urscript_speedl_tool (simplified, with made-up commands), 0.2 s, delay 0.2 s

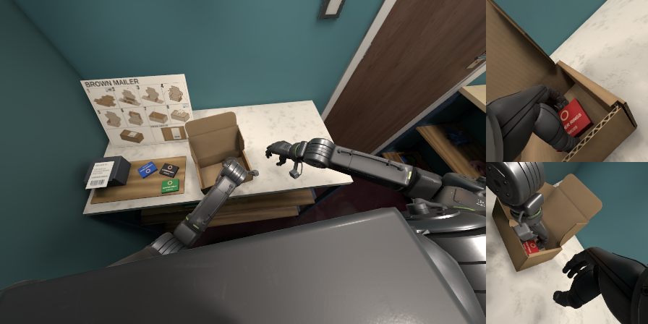R 120 543 328, -10 99 10, -69 -14 71, 33, tips 13 17 104, 18 62 105, 4 62 105, -10 62 102, -24 64 92. L -39 653 334, 0 100 1, 22 1 -97, 68, tips 13 0 105, 18 -79 105, 3 -81 106, -11 -80 103, -24 -80 90. Base. Camera 669, 0 86 50, 100 0 0

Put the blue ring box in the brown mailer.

right: speedl(in_tool([0.000, 0.000, 0.000, 0.00, 0.00, 0.00]), a=5)
right: rq_move(152)
right: set_thumb([0.000, 0.000, 0.000])
right: set_index([0.000, 0.000, 0.000])
right: set_middle([0.000, 0.000, 0.000])
right: set_ring([0.000, 0.000, 0.000])
right: set_little([0.000, 0.000, 0.000])
left: speedl(in_tool([-0.001, 0.000, -0.183, 0.14, -0.01, 0.13]), a=5)
left: rq_move(38)
left: set_thumb([0.000, 0.000, 0.000])
left: set_index([0.000, 0.000, 0.000])
left: set_middle([0.000, 0.002, 0.005])
left: set_ring([0.000, 0.000, 0.000])
left: set_little([0.000, 0.000, 0.000])
set_base([0.000, 0.000, 0.00])
